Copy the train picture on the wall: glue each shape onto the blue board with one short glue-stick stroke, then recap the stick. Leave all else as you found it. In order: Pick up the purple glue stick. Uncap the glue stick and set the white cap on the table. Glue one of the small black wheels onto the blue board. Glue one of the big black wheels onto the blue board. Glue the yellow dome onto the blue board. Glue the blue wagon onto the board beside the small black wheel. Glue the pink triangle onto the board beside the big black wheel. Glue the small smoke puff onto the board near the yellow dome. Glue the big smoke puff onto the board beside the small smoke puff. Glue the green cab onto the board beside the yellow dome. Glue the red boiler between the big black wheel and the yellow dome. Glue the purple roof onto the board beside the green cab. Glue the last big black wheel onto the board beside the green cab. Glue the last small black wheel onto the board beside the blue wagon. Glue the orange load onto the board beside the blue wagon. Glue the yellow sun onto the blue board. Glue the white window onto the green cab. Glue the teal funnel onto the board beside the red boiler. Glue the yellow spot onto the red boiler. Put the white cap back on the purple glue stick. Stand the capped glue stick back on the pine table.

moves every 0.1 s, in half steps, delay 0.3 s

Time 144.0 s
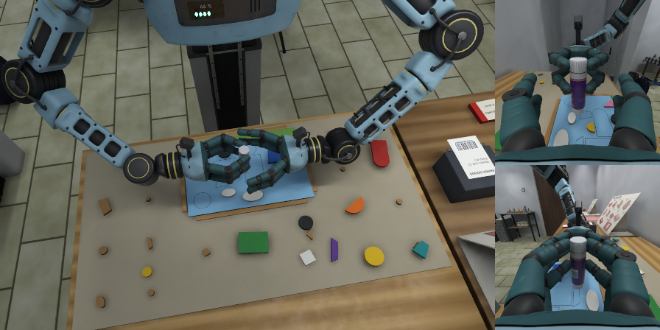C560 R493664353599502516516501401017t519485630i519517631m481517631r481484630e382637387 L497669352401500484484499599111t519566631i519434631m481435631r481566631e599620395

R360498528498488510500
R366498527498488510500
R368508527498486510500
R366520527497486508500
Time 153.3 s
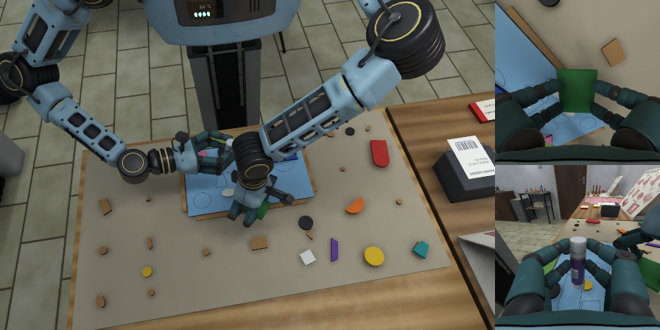C560 R483675364593518532532500405017t519485630i519517631m481517631r481484630e378634391 L500690336500600499446499416036t519525610i519473612m481473612r481525610e558588356

R496500501 L503532596502572500500
L502530575502556500500e484526497
Rt500522490i500463476m500463476 L503520545502534500500
hold
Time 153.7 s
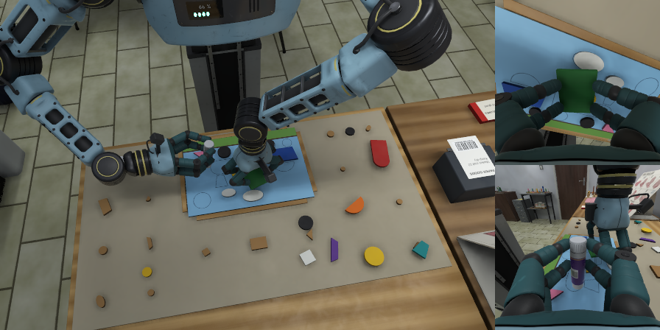C560 R473674363593517532532500405017t519485630i519517631m481517631r481484630e373628392 L500692357500600499409500460036t519525610i519473612m481473612r481525610e557585356

hold
L502500502
hold
Lt500497498
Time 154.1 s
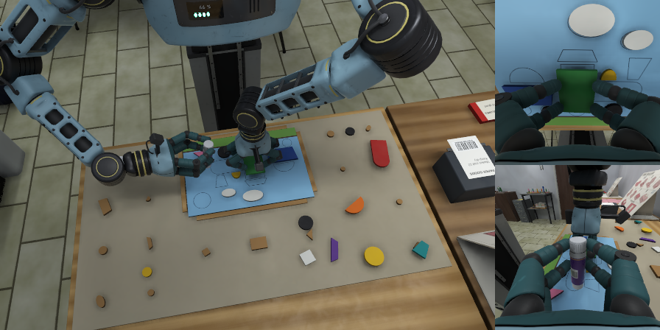C560 R472674363593517532533500405017t519485631i519517630m481517631r481484630e373628392 L500696366500600500401500485036t519525610i519473612m481473612r481525610e555588355

hold
hold
L500508502e500512498
L500516502498500498500e504526501
L500522500e506532501
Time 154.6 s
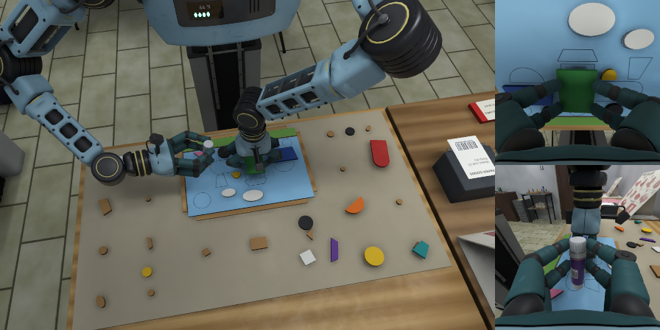C560 R472674363593517532533500405017t519484631i519517630m481517631r481484630e373628392 L500696367500600500401500485035t519525610i519473612m481473612r481525609e555588355

L500522502e506536503
L500518502e510530504
L502514502e513526504
L502510502e513522504
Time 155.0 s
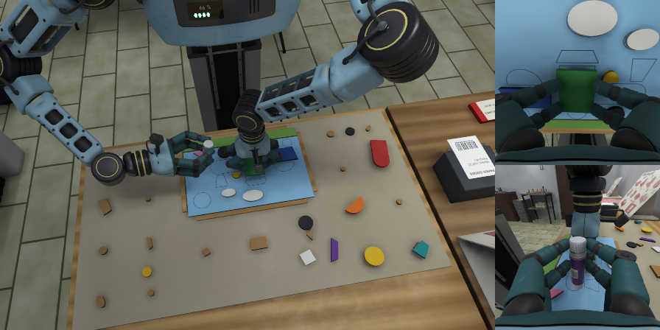C560 R472674363593517532533500405017t519484631i519517630m481517631r481484630e373628392 L500698366501600500401501485035t519525609i519473612m481473612r481525609e555592356

L502510500e513520504
Le508516503
hold
hold
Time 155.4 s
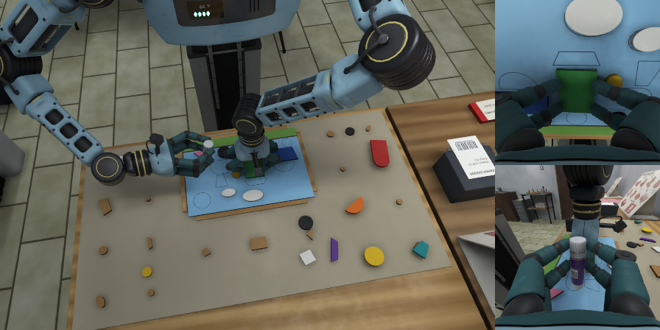C560 R472674363593517532533500405017t519484631i519517630m481517631r481484630e373628392 L500701366501600500401501485035t519525609i519473612m481473612r481525609e557597356

hold
hold
L502504502t500498499i500502500m500502500r500497499
L502502502t500499500i500501500m500501500r500499500
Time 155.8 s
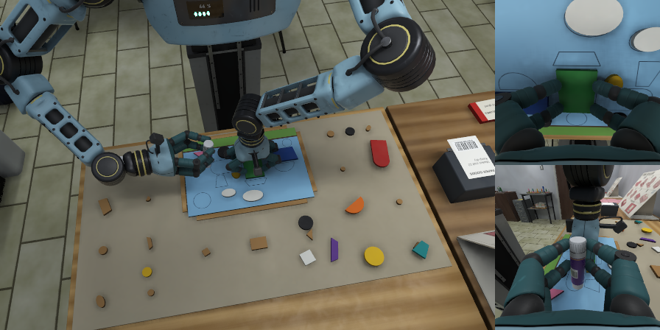C560 R472674363593517532533500405017t519484631i519517630m481517631r481484630e373628392 L500701366501600500401501485036t519525609i519473611m481473611r481525609e558598357

L502500502t500501501i500499501m500499501r500501501
L502496502t500502502i500497503m500497503r500502502
L502488502i500496503
R504498503 L508478503
R515498507 L526460504t500501501i500501499m500500499r500501501
R532500513 L552448506500502502500m500502498r500501501
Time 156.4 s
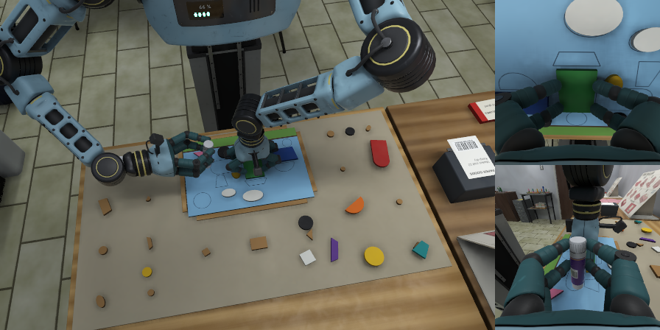C560 R472674363593517532533500405017t519484631i519517630m481517631r481484630e373628392 L500701366501600500401501485037t519526610i519473612m481473612r481526610e558598357

R557504524 L591450513500506502500e598458530
R574508530 L623462516502508500500t500498498i500503497m500503497r500498498e644486562
R570510530 L641478519502510500500e667510594
R555512523 L643490517500510500500t500499500i500501500m500501500r500499500e665520620
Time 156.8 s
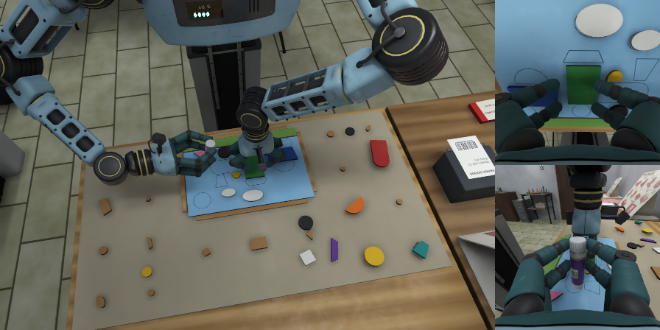C560 R474674363593517532533500405017t519484631i519517630m481517631r481484630e374629392 L504695367501600500401501485040t519527612i519471613m481471613r481527612e563593357

R530510515 L641498519500510500500t500498499i500503499m500504499r500497499e643524641
L637500518500510498500t500500499i500501500m500501500r500499500e624524658
L637500518500510498500t500498498i500503498m500503498r500497498e601520673
R500500502 L637502518500510498500t500498499i500503498m500503498r500497498e575516674
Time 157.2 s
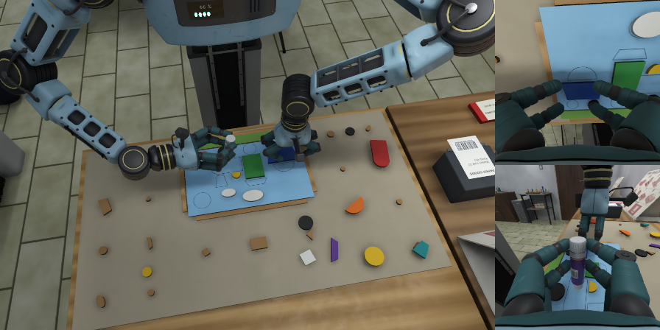C560 R486676368593517532533500406017t519484631i519517630m481517631r481484630e379635391 L526690369499600500400499490036t519526610i519474611m481474610r481526610e590592372

L643502519500510498500t500501500i500500499m500499499r500501499e553508681
L649504520500510498500t500501501e530498665
L649514520500510498500r500502501
L637522518500510498500
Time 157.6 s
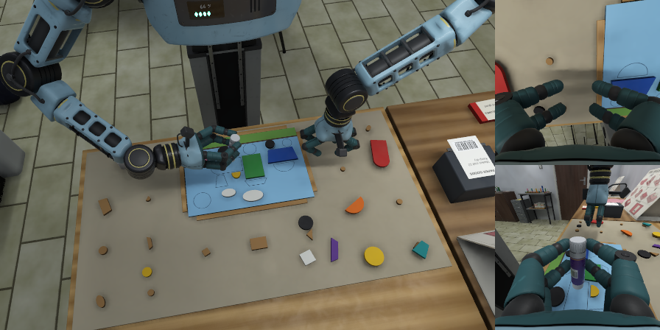C560 R488677368593517532533500405017t519484631i519517630m481517631r481484630e379636391 L550690372499600500400499496032t519524609i519476610m481477609r481524609e610596401

L609526514500508498500
L579524511
L545516507
hold
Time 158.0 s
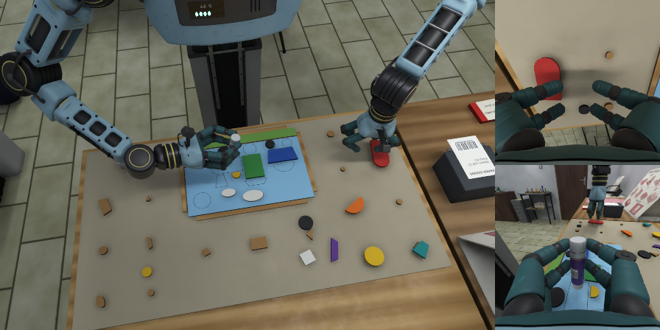C560 R488677369593517532533500405017t519484631i519517630m481517631r481484630e379636391 L575692375498600500400498503033t519525610i519475609m481475609r481525610e613595427

hold
hold
hold
hold
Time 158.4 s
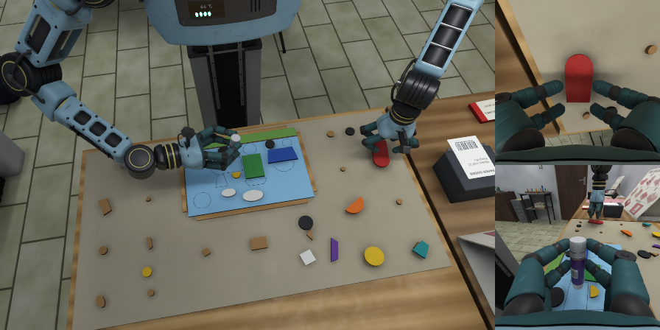C560 R488677368593517532533500405017t519484631i519517630m481517631r481484630e380636391 L586695376499600501400499505033t519525610i519475609m481475609r481525610e613594431

hold
R498500502 L496498499
L494498499
hold
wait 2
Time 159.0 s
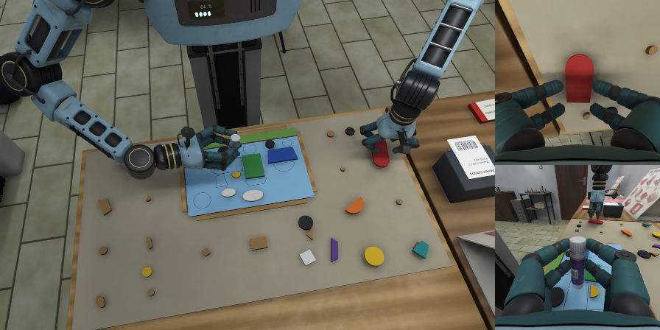C560 R488677368593517532533500405017t519484631i519517630m481517631r481484630e380636391 L586695376499600500400499505033t519525610i519475609m481475609r481525610e613594431

R497512504 L497510504498502500500
R495524503 L495522503498504498500
R496532501 L496528501
R496534501 L498528502
R498530502m501464477r501535477 L500522502
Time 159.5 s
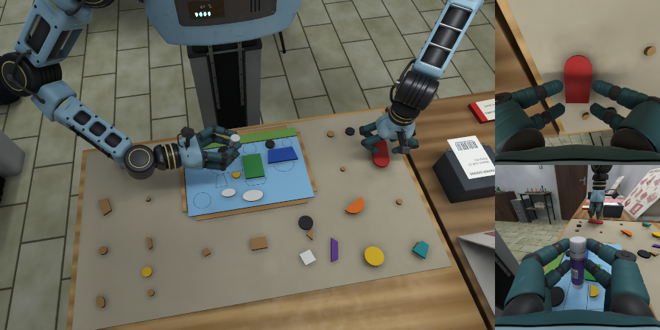C560 R488677368593517532533500405017t519484631i519517630m481517631r481484630e380636391 L586695376499600500400499505033t519525610i519475609m481475609r481525610e613594430

R498522502 L500514502
R486512500 L500506502
R472506497 L498502502t500496499i500505500m500505500r500496499
R460502496
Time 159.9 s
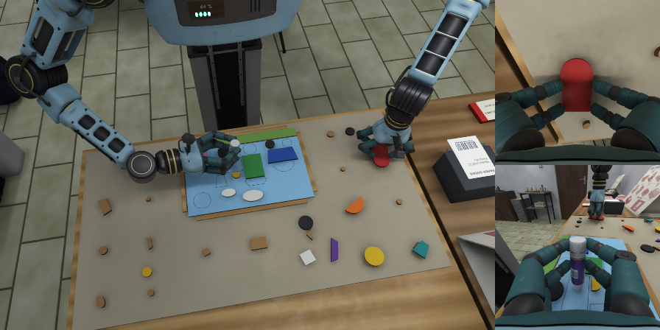C560 R487683368593517532533500405017t519484631i519517630m481517631r481484630e382639392 L585700376500600500400500506033t519525610i519475609m481475609r481525610e613595427

R460500496 Lt500501500r500501500
R470492495 Lt500500499i500501500m500501500r500499500
R484482499 Lt500497498i500503498m500503498r500497498
R492472501 Li500503498m500503498r500495498
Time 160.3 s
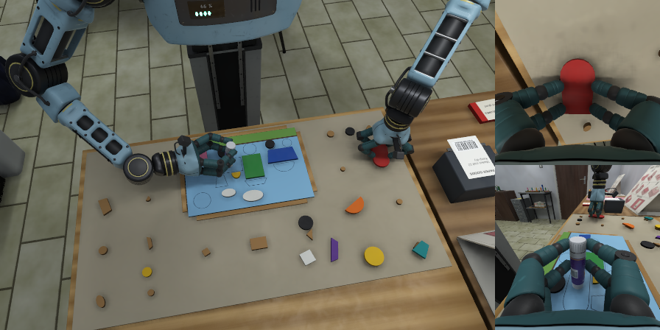C560 R484684368593517532533500405017t519484631i519517630m481517631r481484630e381638393 L585701376500600500400500506029t519523609i519477609m481477609r481523609e613596426

R489468504
R459466516 Lt500497499
R424466530
R390472543 L500500502
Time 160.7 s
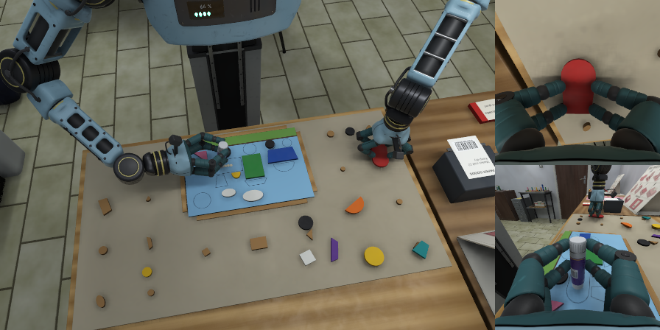C560 R480682367593517532532500405017t519484631i519517630m481517631r481484630e378635393 L585701376500600500400500506029t519523609i519478609m481478609r481523609e613596426

R374478550e437384512
R387484544
R416488533 L500498502
R452494521
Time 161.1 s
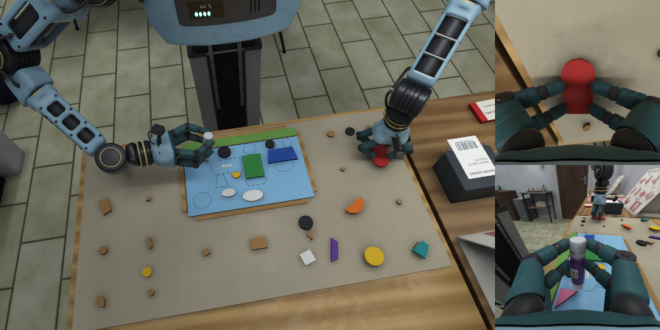C560 R469676371593518532532500405017t519484631i519517630m481517631r481484630e370624396 L585701376500600500400500506029t519523609i519478609m481478609r481523609e613596426

L500494500
L500484500
L494472501500502500500
L472456499500510500500
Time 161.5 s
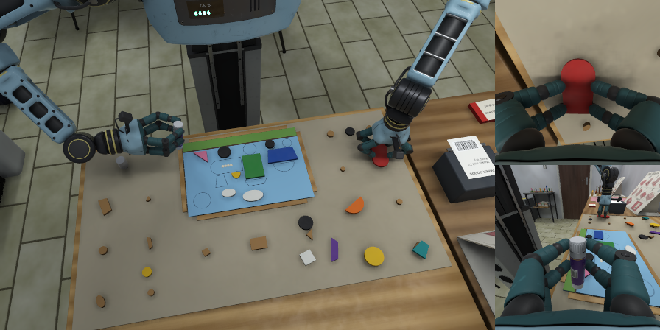C560 R453674378593518532532500405017t519484631i519517630m481517631r481484630e363608396 L585701376500600500400500506029t519523609i519478609m481478609r481523609e613595426

L444448497500522500500
R498498502498500500500 L406452493500536500500
L378466492500546500500
L362480490500552500500
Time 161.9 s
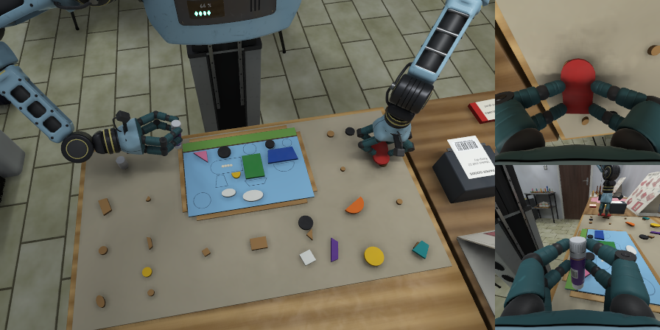C560 R452674378593517532533500405017t519484631i519517630m481517631r481484630e363608396 L584697376500600500400500508029t519523609i519478609m481478609r481523609e613594428

R500500500 L358492489500554500500e482530373
L358498491500554502500e465530356
L358498491500554502500
L358498491500554502500
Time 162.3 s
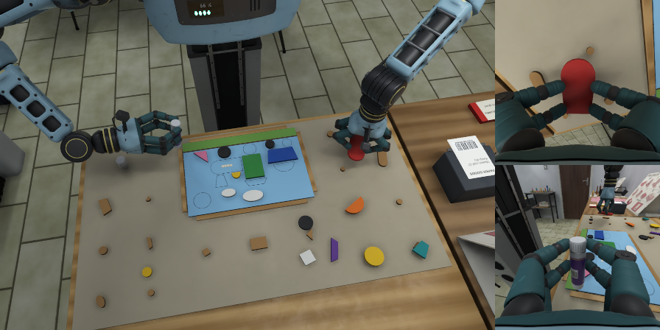C560 R452674378593518532533499405017t519484631i519517630m481517631r481484630e363608396 L565690374501600500406501533029t519523609i519478609m481478609r481523609e613596419

L356498491502556502500
L356500491502556502500
L356500491500554502500
L356500491500554502500
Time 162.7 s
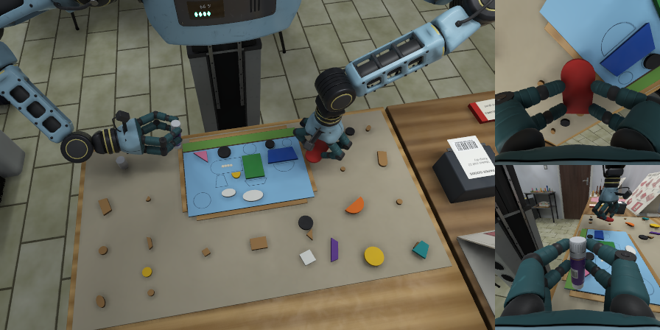C560 R452674378593518532533499405017t519484631i519517630m481517631r481484630e363608396 L539690372501600500422501562029t519523609i519478609m481478609r481523609e605602393

L358502491500554502500
L358512491500554502500
L362524492500552502500
L384530493500544502500
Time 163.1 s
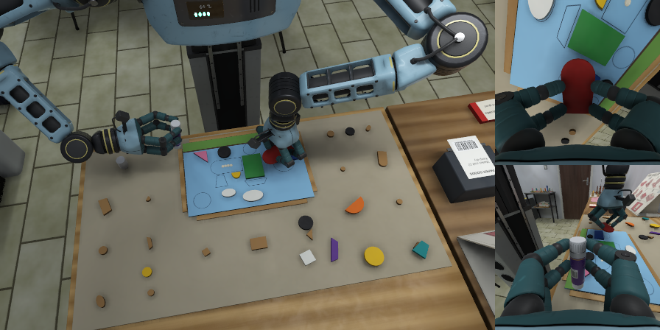C560 R452674378593518532533499405017t519484631i519517630m481517631r481484630e363608396 L514690370501600500447500585029t519523609i519478609m481478609r481523609e585609371

L414530494500534502500
L452520496499520504500
hold
hold
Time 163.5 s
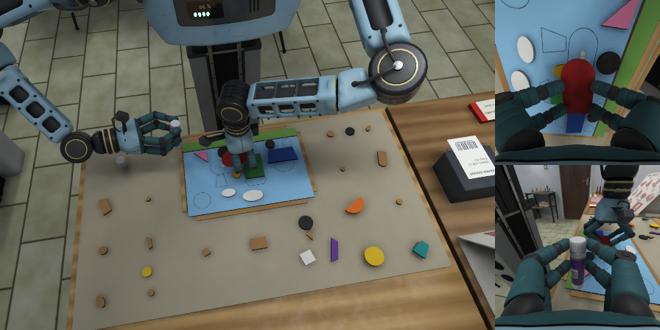C560 R451674378593517532533499405017t519484631i519517630m481517631r481484630e363608396 L489693368501600500476500597029t519523609i519478609m481478609r481523609e561614361

hold
hold
hold
hold
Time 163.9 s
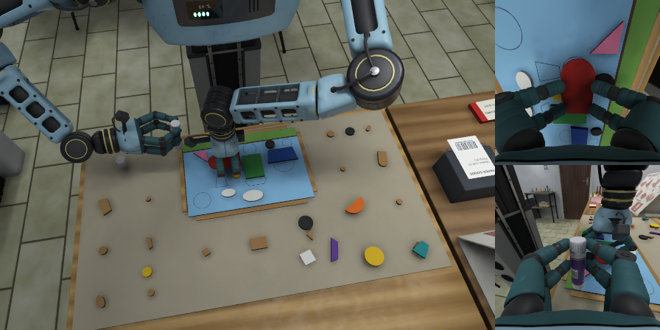C560 R452674378593517532533499405017t519484631i519517630m481517631r481484630e363608396 L483696368500600500485500599029t519523609i519478609m481478609r481523609e555616361

hold
R503500505 L506500501
hold
hold
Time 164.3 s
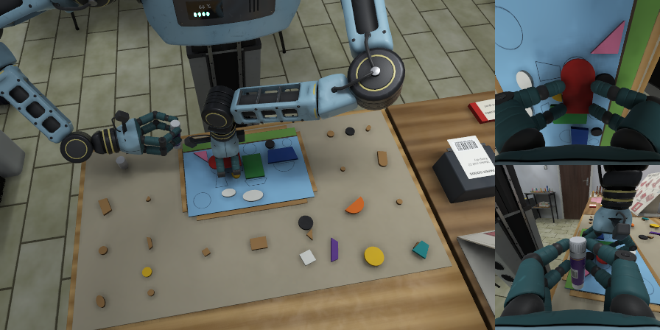C560 R452674378593517532533499405017t519484631i519517630m481517631r481484630e363608396 L483696368500600500485500599029t519523609i519478609m481478609r481523609e555616361

hold
hold
L504508501
L504518501498498498500
L504524501
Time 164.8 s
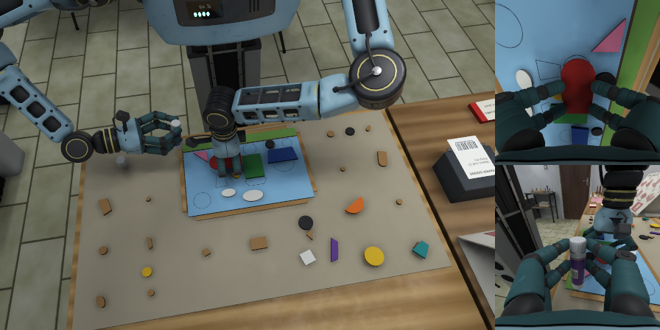C560 R452674378593517532533499405017t519484631i519517630m481517631r481484630e363608396 L484696368500600500485500599029t519523609i519478609m481478609r481523609e556616361

L502522502
L502516502
L502512502
L502510502
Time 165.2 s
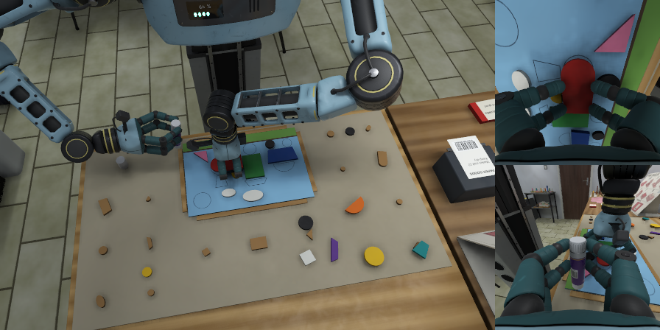C560 R452674378593517532533499405017t519484631i519517630m481517631r481484630e363608396 L484699367501600500484500599029t519523609i519478609m481478609r481523609e555617361

L502510500
hold
hold
hold
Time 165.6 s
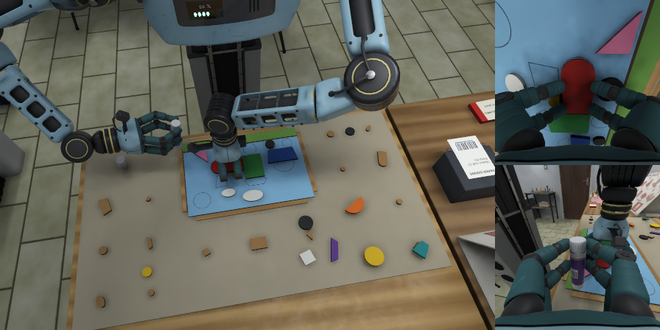C560 R452674378593517532533499405017t519484631i519517630m481517631r481484630e363608396 L484702367501600500484500599029t519523609i519478609m481478609r481523609e554618362

Lt500498499i500503499m500503499r500497499
L502502500t500499500i500501500m500501500r500499500
L502500502t500501500i500499500m500499500r500501500
L502496502t500502501i500497501m500497501r500503501
L502488500
R504498501 L506476499500498500500r500502501
R521498493 L520458487502490500500
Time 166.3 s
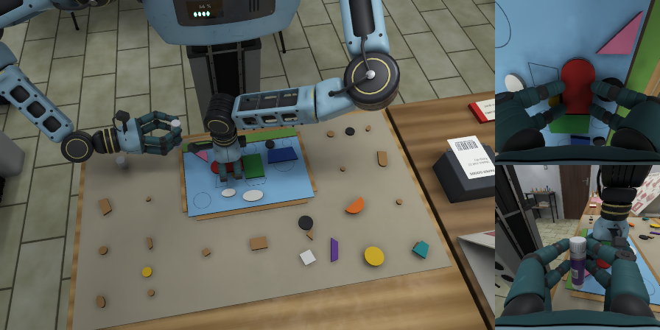C560 R452674378593517532533499405017t519484631i519517630m481517631r481484630e363608396 L484702367501600500484500599029t519523609i519477609m481477609r481523609e554618362

R545496483 L539446472504478501500t500501500
R578496470 L568448446506462499500
R604496458 L591460426509448497500t500495499i500505499m500505499r500495499
R622496451 L605476416509440495500t500498500i500501500m500501500r500499500
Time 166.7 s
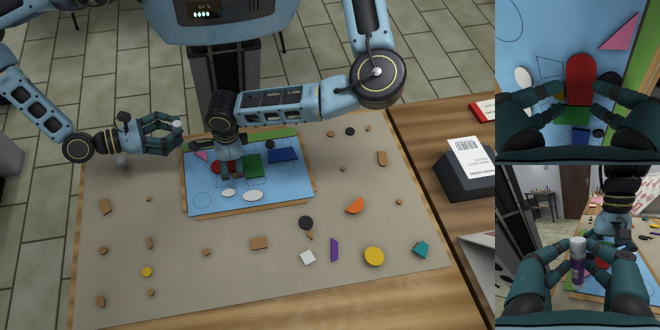C560 R453674377593517532533499405017t519484631i519517630m481517631r481484630e363609396 L486697366501600500481500598033t519525610i519475610m481475610r481525610e556616361

R628496448 L605488416509440495500t500498499i500503498m500503498r500496498
R624498449 L603494417507442495500t500495500i500505500m500506500r500494500
R620500451502502500500 L602498419507442493500m500505500r500495500
R619504453 L600500419507442493500t500495500i500505500m500505500r500495500
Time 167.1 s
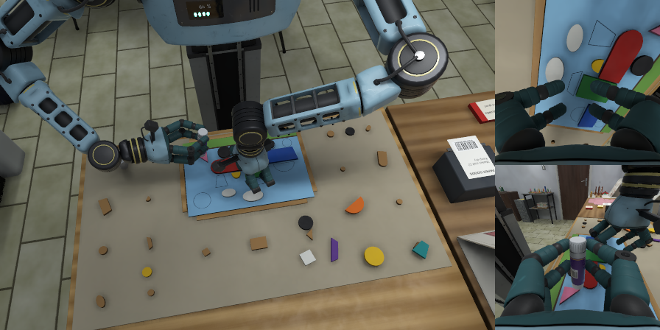C560 R472674370593517532533499406017t519484631i519517630m481517631r481484630e369623396 L501690353501600505451496587029t519523609i519477609m481477610r481523610e570610363

R619510453e588558444 L602500419508442491500t500499500i500501500m500501500r500499500
R602512460 L605500416508440491500t500498499i500504498m500504498r500496498
R578514470 L608504412508438489500t500499500i500501500m500501500r500499500
R543510483 L605514414506440489500t500498499i500503499m500503499r500497499
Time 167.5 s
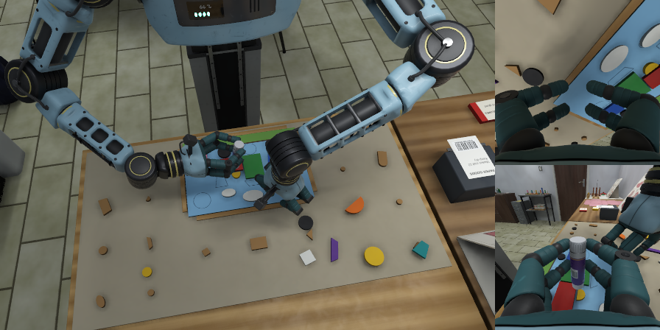C560 R493674361593516533533500406017t519484631i519517630m481517631r481484630e383638388 L519690338501599511424494564019t519518609i519482609m481482609r481518609e580608367

L598526423506444489500t500498499i500503499m500503499r500497499
L579530438504454490500t500499500i500501500m500501500r500499500
R500500502 L556528454503466492500t500500501i500500501m500500501r500500501
L531518475501482494500m500499501
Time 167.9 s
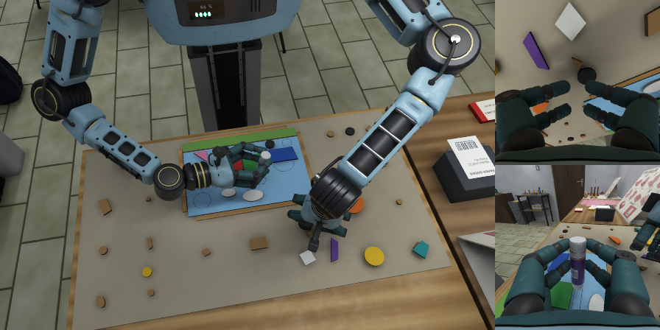C560 R506676356593517532533500406017t519484631i519517630m481517631r481484630e395645381 L538691323502598517405496532016t519516608i519484608m481484608r481516608e582608369

L511510492
L502502500
hold
hold
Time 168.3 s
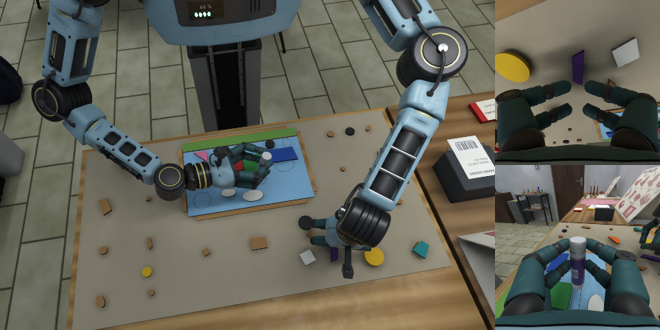C560 R506676355593517532532500405017t519484631i519517630m481517631r481484630e395645381 L548696315502598521401499512015t519516609i519485609m481485609r481515609e578611367

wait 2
R498500500 L498500502
L498498502
L498498502
hold
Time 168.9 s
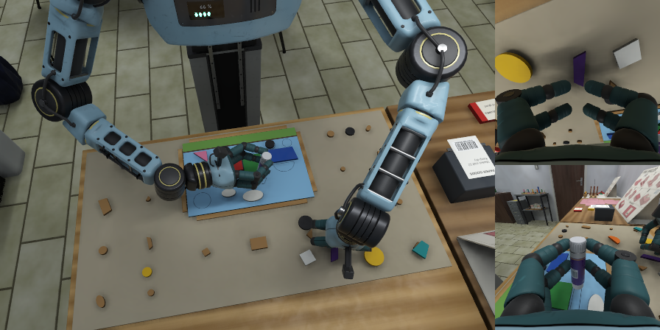C560 R506676355593517532532500405017t519484631i519517630m481517631r481484630e395645381 L548696315502598520401500512015t519516609i519485609m481485609r481515609e578611367

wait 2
R500510502498500502500 L498510502498500500500
R499524504 L496522499
R499534504 L498528500
R499534504 L498528500
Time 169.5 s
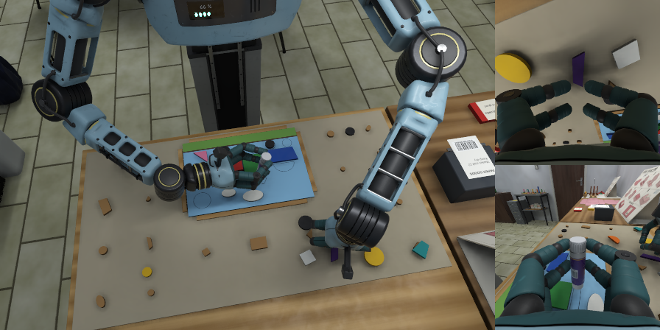C560 R506677355593517532532500405017t519484631i519517630m481517631r481484630e395645381 L548696315502598520401500512015t519516609i519485609m481485609r481515609e577611367

R500528502 L500522502
R498522502 L500514502t500495500i500505500m500505500r500495500
R490512500 L500506502
R480504499 Lt500495500i500505500m500505500r500495500
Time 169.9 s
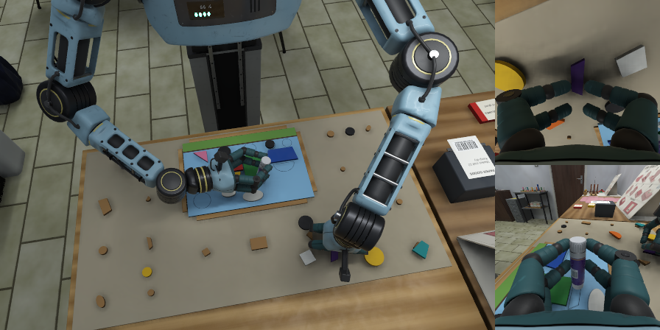C560 R506682355593518532532500405017t519484631i519517630m481517631r481484630e397646382 L547701315503598519401500512015t519516609i519485609m481485609r481515609e575613367

R472502497 Lt500500499i500500499m500505500r500495500
R470500497 Lm500505500r500495500
R478492498 Lt500501500m500505500r500495500
R488482500 Lt500499500i500501500m500500499r500500499
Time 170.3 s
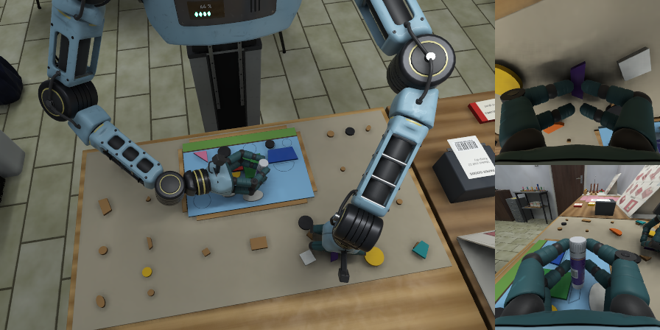C560 R504684355593517532532500405017t519484631i519517630m481517631r481484630e398647383 L547702315503598519401500513008t519512610i519488610m481489609r481511609e574614366

R496474501 Lt500498499i500503499m500501498r500499498
R495470503 Lt500498499
R480470511
R458470520
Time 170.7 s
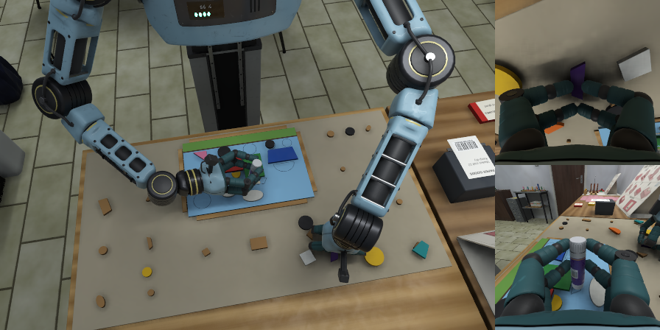C560 R500683355593518532532500405017t519484631i519517630m481517631r481484630e395645383 L547702314503598519401500512008t519512609i519487608m481493609r481507609e574614366

R428474531 L499498504m500501500
R405480537e426448532
R396484542 L500496502
R400486542 L500496502
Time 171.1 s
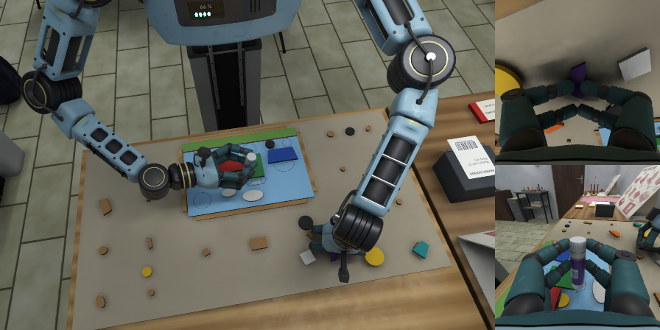C560 R496677356593518531532500405017t519484631i519517630m481517631r481484630e390643384 L547702314503598519401500512006t519511608i519489608m481493608r481507608e574614366

R417490535
R437492526 L502494502
R465496517 L502482502
Rt499522490i501464477m501464478r501536477 L497468506498504502500
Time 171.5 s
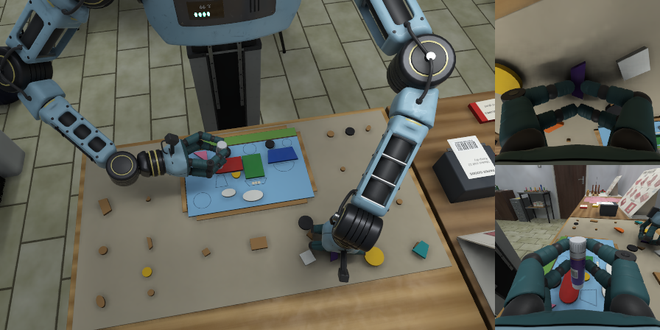C560 R478675363593518531532500405017t519484631i519517630m481517631r481484630e376632391 L547702315503598519401500512006t519511608i519489608m481493608r481507608e575614366

R497498504 L482452521498518502500
L463444541498534502500
L439450565496556501500
L422462582496572501500
